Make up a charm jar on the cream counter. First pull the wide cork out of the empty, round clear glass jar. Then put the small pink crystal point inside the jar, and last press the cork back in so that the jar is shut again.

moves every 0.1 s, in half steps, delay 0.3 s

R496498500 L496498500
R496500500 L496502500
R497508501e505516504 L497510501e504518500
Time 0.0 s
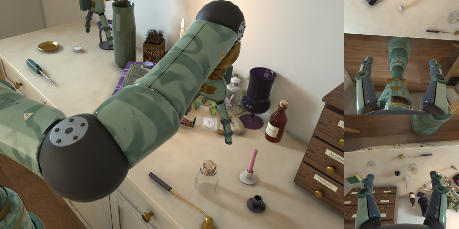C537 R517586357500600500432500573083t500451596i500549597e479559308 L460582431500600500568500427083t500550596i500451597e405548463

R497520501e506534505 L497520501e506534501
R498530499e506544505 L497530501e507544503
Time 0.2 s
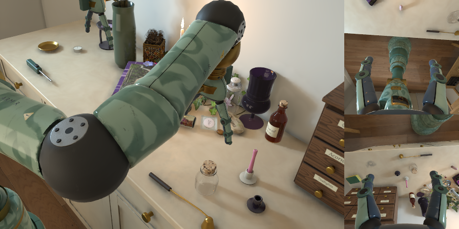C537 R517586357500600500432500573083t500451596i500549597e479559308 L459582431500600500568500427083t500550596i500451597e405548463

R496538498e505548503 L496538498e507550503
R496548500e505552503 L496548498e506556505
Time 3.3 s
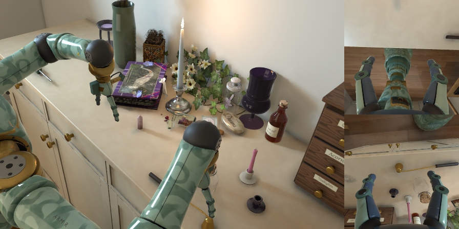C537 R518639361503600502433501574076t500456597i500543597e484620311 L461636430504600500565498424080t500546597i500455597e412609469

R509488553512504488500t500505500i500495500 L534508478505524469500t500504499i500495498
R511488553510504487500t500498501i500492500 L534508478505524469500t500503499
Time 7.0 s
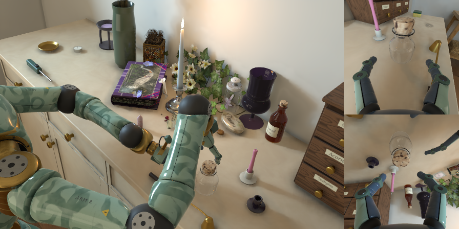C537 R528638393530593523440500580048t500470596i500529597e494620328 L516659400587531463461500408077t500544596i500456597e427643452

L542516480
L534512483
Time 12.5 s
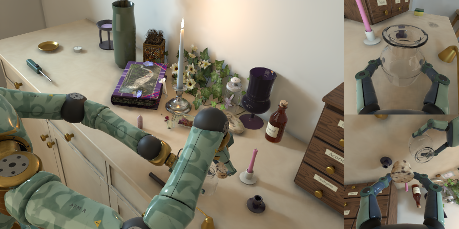C537 R536638380530593523440500580028t500481596i500520596e491621322 L529664394587531463461500408054t500533596i500469597e435641438

R501498494
hold
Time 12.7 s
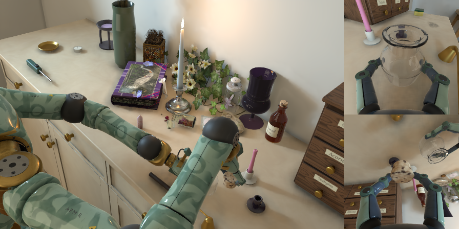C537 R540638373530593523440500580028t500481596i500520596e488621318 L529664394587531463461500408054t500533596i500469597e435641438

hold
Lt500485499i500522497
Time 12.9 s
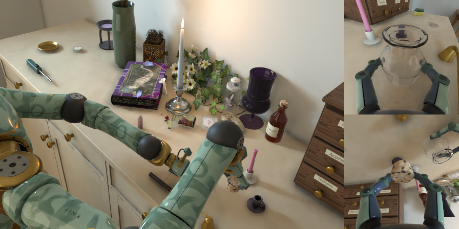C537 R540638372530593523439500580028t500481596i500520596e488621318 L529664394587531463461500408054t500533596i500469597e435641438

Lt500499500i500500501
Lt500502500i500498500
Lt500504500i500497500
Lt500509500i500491500
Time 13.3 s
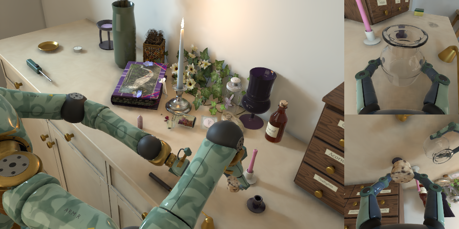C537 R540638372530593523440500580028t500481596i500520596e488621318 L529664394587531463461500408055t500534596i500468597e435641438

Lt500510500i500489500
Lt500506500i500492500
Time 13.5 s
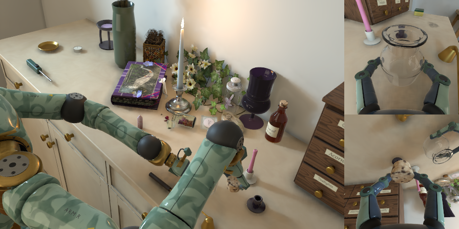C537 R540638372530593523440500580028t500481596i500520596e488621318 L529664394587531463461500408058t500535596i500466597e435641438

hold
Lt500499500
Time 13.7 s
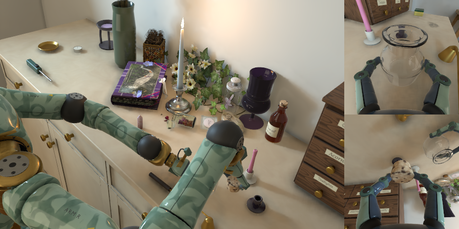C537 R540638372530593523440500580028t500481596i500520596e488621318 L529664394587531463461500408072t500542596i500460597e435641438

hold
hold
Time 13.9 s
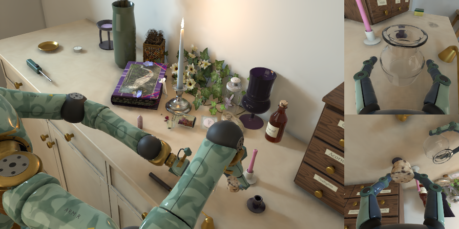C537 R540638372530593523440500580028t500481596i500520596e488621318 L529664394587531463461500408077t500544596i500456597e435641438

hold
L490490502500498500500
L480474506499496502500
L464452512499496502500e487482542
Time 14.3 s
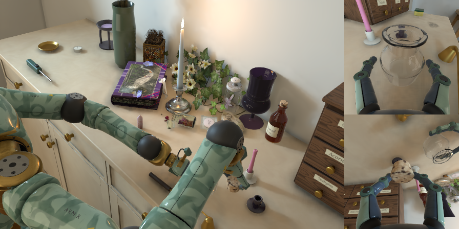C537 R540638372530593523440500580028t500481596i500520596e488621318 L529664394587531463461500408077t500544596i500456597e435641438

L450432518501494503500
L439428531501490503500
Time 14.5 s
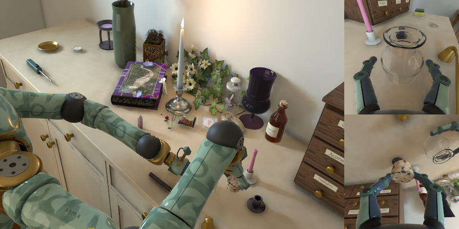C537 R540638372530593523440500580028t500481596i500520596e488621318 L528663395588531464462500408077t500544596i500456597e435641439

L431440545500490504500
L428462561502490505500
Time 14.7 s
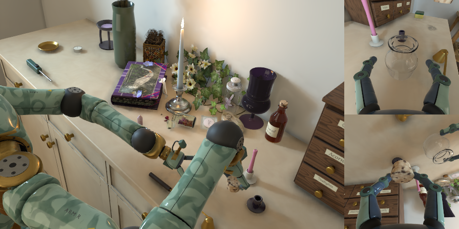C537 R540638372530593523440500580028t500481596i500520596e488621318 L524657397588532465463500407076t500544596i500456597e433640444

L427484572502490505500
L426494578500490504500e432492566
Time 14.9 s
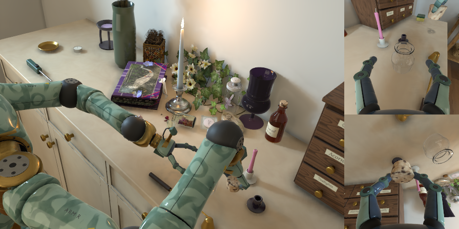C537 R540638372530593523440500580028t500481596i500520596e488621318 L517650401589533469467500406076t500544596i500456597e430637451

L426498578500490504500e428490561
L428500579502490505500
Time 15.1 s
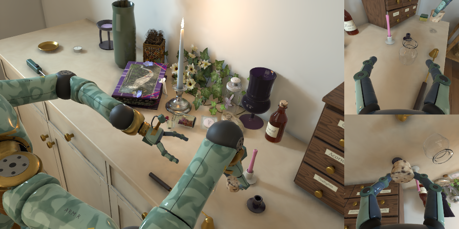C537 R540638372530593523440500580028t500481596i500520596e488621318 L509647408589536473471500404076t500544596i500456597e424635459

L428500579502490505500
L428498579501490503500
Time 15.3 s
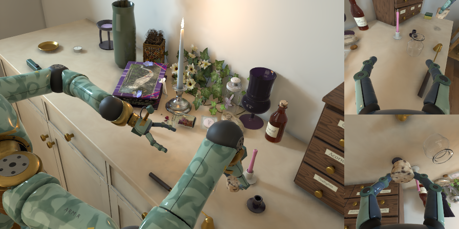C537 R540638372530593523440500580028t500481596i500520596e488621318 L502646417590537476475499403076t500544596i500456597e417634466

L428500579501490503500
L428500579500490504500e407478530
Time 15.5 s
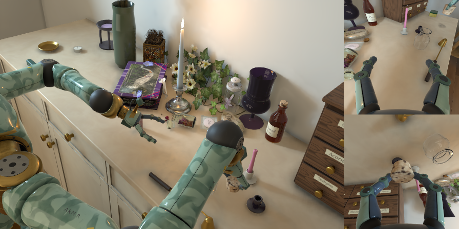C537 R540638372530593523440500580028t500481596i500520596e488621318 L494647426590539480478499402076t500544596i500456597e408633473

L428500579502490505500
L432508574502490505500
